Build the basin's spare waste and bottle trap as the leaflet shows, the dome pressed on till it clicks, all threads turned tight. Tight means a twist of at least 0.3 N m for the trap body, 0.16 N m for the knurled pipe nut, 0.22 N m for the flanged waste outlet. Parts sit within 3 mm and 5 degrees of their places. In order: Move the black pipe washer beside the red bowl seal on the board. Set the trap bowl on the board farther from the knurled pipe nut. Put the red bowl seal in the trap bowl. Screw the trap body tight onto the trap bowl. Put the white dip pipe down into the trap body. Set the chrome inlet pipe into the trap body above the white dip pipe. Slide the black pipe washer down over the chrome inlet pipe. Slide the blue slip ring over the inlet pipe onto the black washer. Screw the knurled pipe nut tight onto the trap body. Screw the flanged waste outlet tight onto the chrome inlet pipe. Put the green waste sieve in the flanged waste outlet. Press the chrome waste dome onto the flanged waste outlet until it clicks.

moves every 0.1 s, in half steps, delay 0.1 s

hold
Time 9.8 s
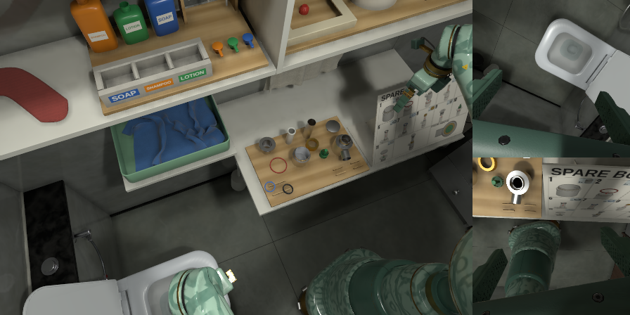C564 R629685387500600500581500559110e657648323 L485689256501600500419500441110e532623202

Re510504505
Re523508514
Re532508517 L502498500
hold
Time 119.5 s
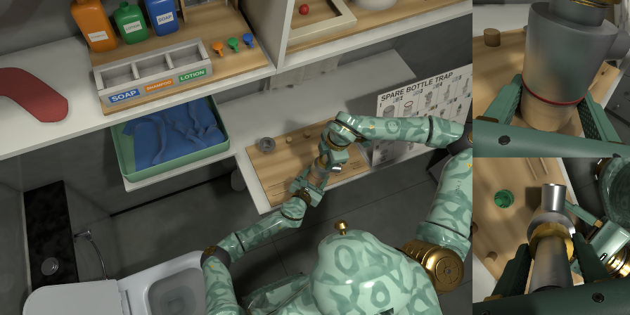C564 R576734361500600500496500400049e644667341 L577761362556525579581500442061e484742281

R500500498500604500500
R500500498500606500500e498504502
R500500498500606500500
R500500498500606500500
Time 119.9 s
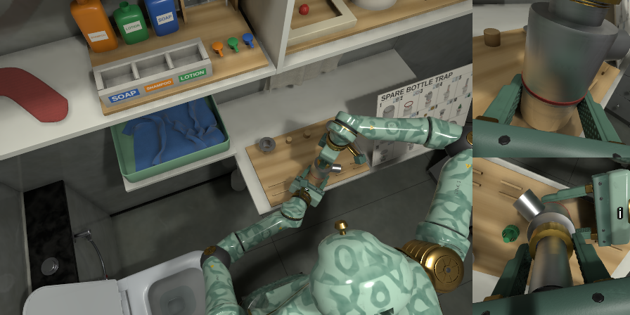C564 R576734361500600500427500432049e645668341 L577761362556524579581500442061e484742281

R500500498500606500500
R500500498500606500500
R500500498500606500500
R500500498500606500500
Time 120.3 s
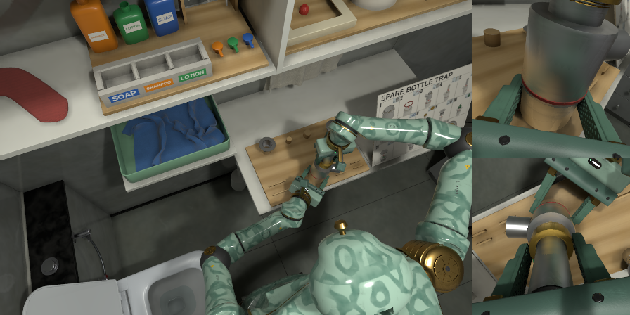C564 R576734361500600500400500503049e645671341 L577761362556524579581500442061e484742281

R500500498500606500500
R500500498498606500500
R500500500498604500500e498506502
R500500498500604500500
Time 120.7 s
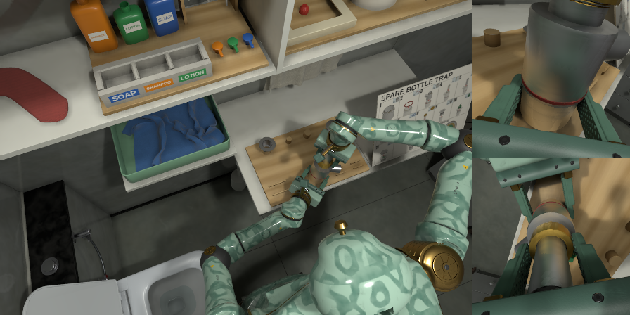C564 R576734361499600500431500573049e646674342 L577761362556524579581500442061e484742281

R500500498500606500500
R500500498500606500500
R500500500498606500500
R500500498498598500500
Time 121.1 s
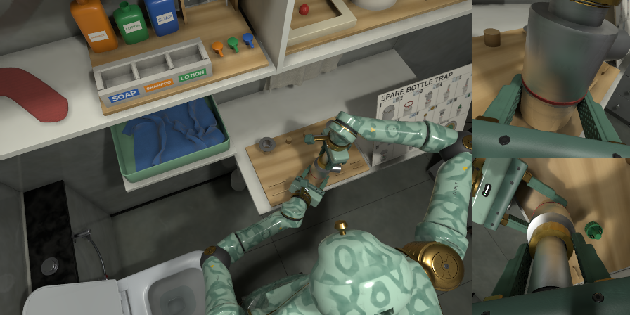C564 R576734361500600500502500600049e646677342 L577761362556524579581500442061e484742281

R500500498500562500500
R500500498500524500500
hold
hold
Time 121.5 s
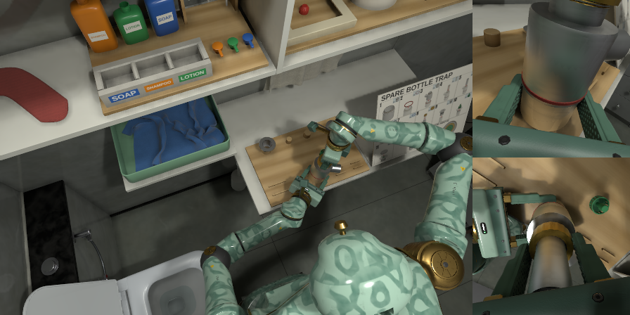C564 R576734361500600500539500592049e646679342 L577761362556524579581500442061e484742281

R500500498500456500510
R500500498500412500500
R500498498500394500500
R500498500500394500500e498476498
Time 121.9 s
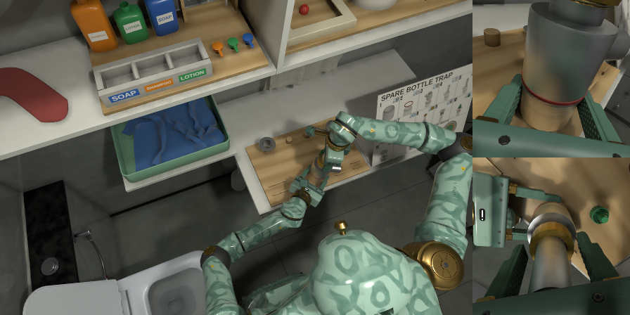C564 R576734361500600500499500600059e646677342 L577761362556524579581500442061e484742281

R498498500500394500500
R500498500500394500500
R500498498500394500500
R500498498500396500500
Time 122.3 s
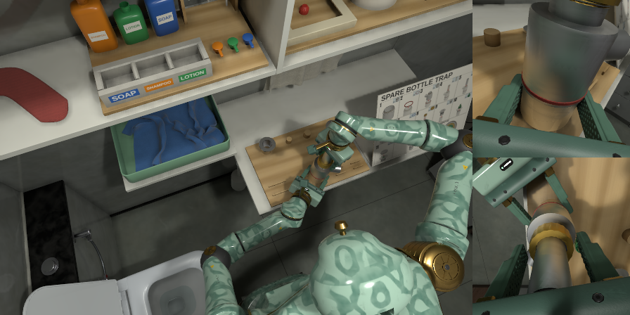C564 R576734361500600499429500570059e645673342 L577761362556525579581500442061e484742281

R500498498500396500500
R500498500500394500500
R500500498500394500500
R500498500500394502500
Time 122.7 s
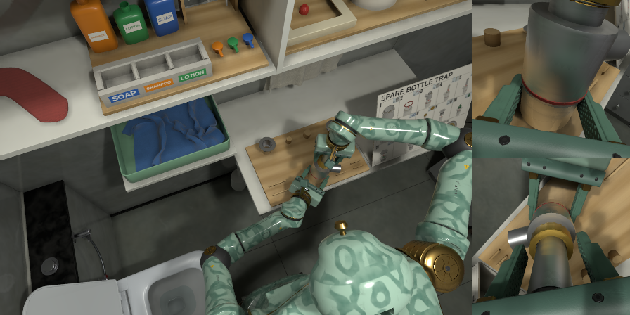C564 R576734361500600499400500500059e645671342 L577761362556524579581500442061e484742281

R500498500500394502500
R500498498500396500500
R500500498502396500500e496480498
R500500498500394500500
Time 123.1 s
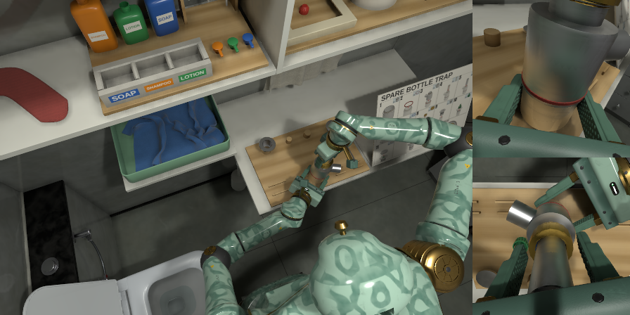C564 R576734361500600499429499430059e644668341 L577761362556524579581500442061e484742281

R500498500500394500500
R500498500500394500500
R500498498500394500500
R500498498500394500500
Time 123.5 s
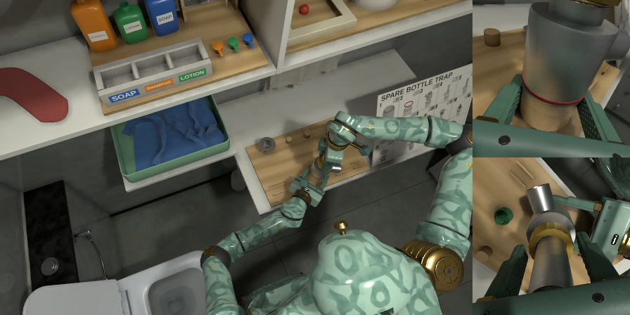C564 R576734361500600499500499400059e644665341 L577761362556524579581500442061e484742281

R500498498500396500500
R500500498500396500500
R500500500500394500500
R500498500500394500500
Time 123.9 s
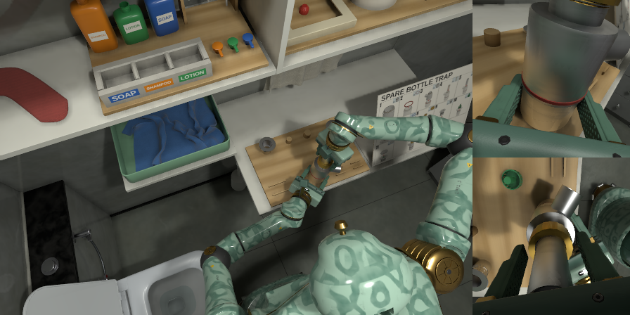C564 R576734361500600500570500429059e643664340 L577761362556524579581500442061e484742281

R500498500500394500500
R500498498500394500500
R500498498500394500500
R500500498500402500500
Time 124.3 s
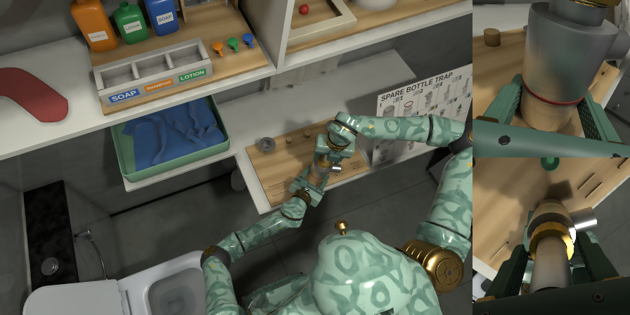C564 R576734361500600500600500500059e643662340 L577761362556524579581500442061e484742281

R500500500500438500500
hold
R500498498
hold
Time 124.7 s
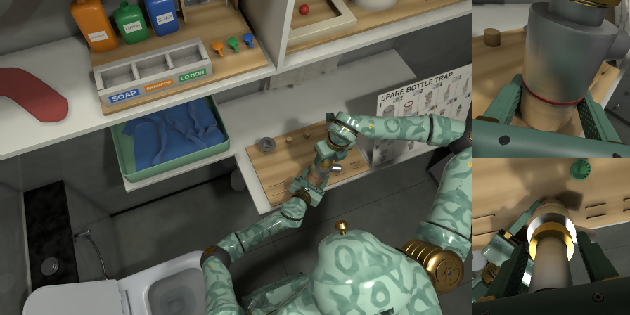C564 R576734361499600500593501536059e643662340 L577761362556524579581500442061e484742281

R500498498500508500460e494492499
R500498500500544500460
R500498500500582500460
R500500498500602500490
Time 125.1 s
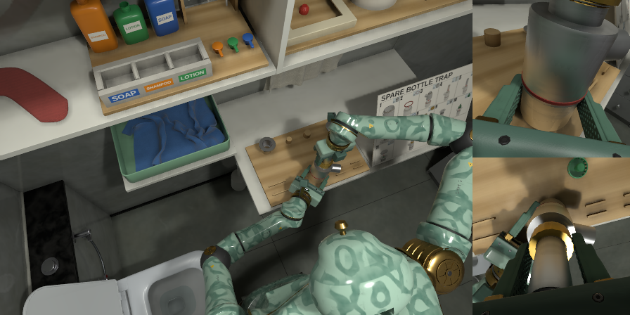C564 R576734361500600500599500515048e643662340 L577761362556524579581500442061e484742281

R500500498500606500490
R500500498500606500490
R502500498500606500500
R502500498498606500500
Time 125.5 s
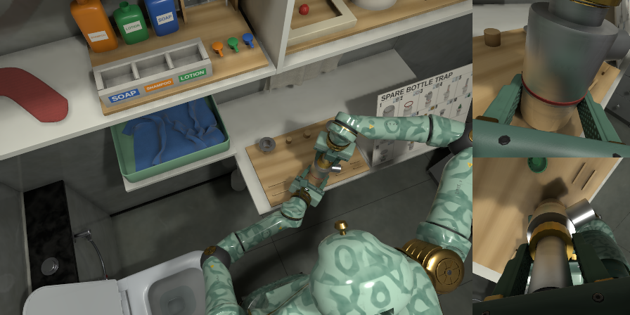C564 R576734361500600500581500441048e644664340 L577761362556525579581500442061e484742281

R500500498498606500500
R500500498498606500500e498504500
R500500498498606500500
R500500498498604500500
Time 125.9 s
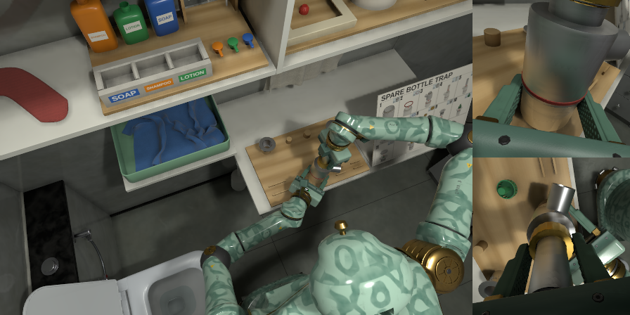C564 R576734361499600500516500401048e644666341 L577761362556525579581500442061e484742282

R500500498498604500500
R500500498498606500500
R500500496498606500500
R500500498500606500500
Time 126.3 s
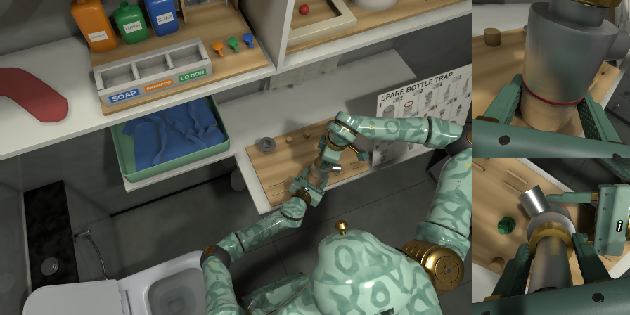C564 R576734361500600500442500419048e644668341 L577761362556525579581500442061e484742281

R500500498500606500500
R500500498500606500500
R500500498500606500500e504508500
R500500498500606500500
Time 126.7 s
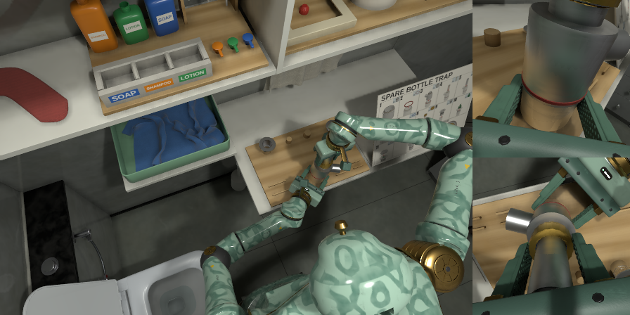C564 R576734361500600500401500484048e645671341 L577761362556524579581500442061e484742281

R500500498500606500500
R500500498500606500500
R500500498500604500500
R500500498500604500500e498508502
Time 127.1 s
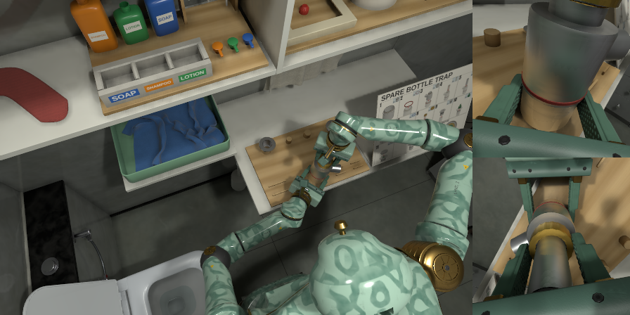C564 R576734361500600500419500558048e645674342 L577761362556524579581500442061e484742281

R500500498500606500500
R500500498500606500500
R500500498500606500500
R500500498500606500500
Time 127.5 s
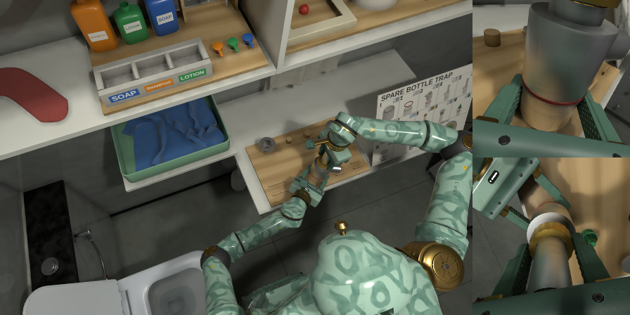C564 R576734361500600500483500599048e646676342 L577761362556524579581500442061e484742281

R500500498500598500500
R500500500500562500500
hold
R500500498500504500500
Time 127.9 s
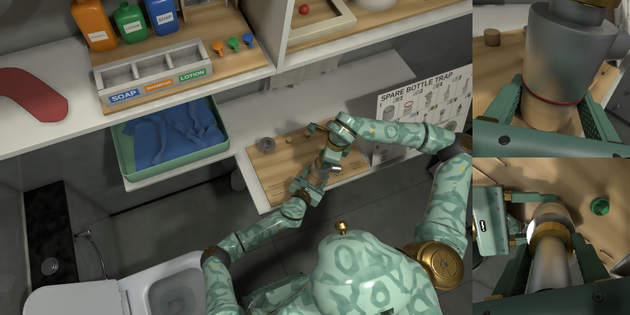C564 R576734361500600500539500592048e646679342 L577761362556525579581500442061e484742281

hold
hold
R500500498500456500510
R500500498500412500500e496482500
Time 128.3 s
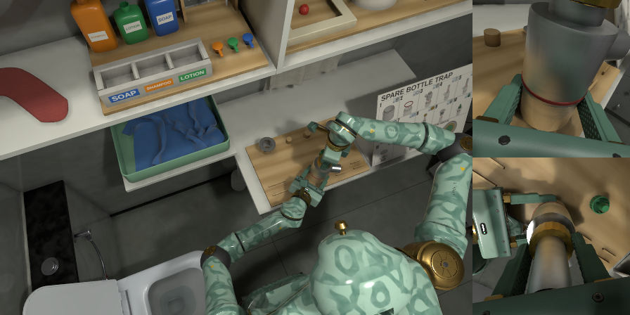C564 R576734361500600500536500593048e646678342 L577761362556524579581500442061e484742281

R500498500500396500500
R500498500500394500500
R500498500500394500500
R500498498500394500500
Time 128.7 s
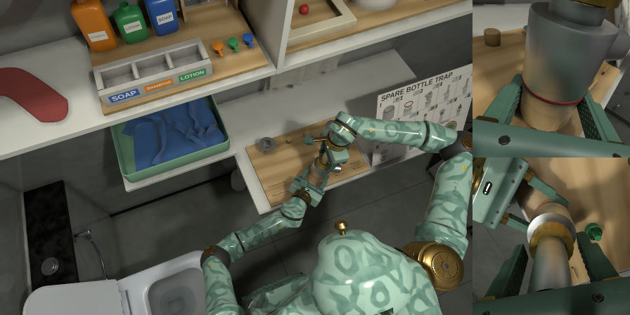C564 R576734361500600499461500592058e645675342 L577761362556525579581500442061e484742281

R500498498500394500500
R500498498500394500500
R500498500500396500500
R500500500500396500500e498482498
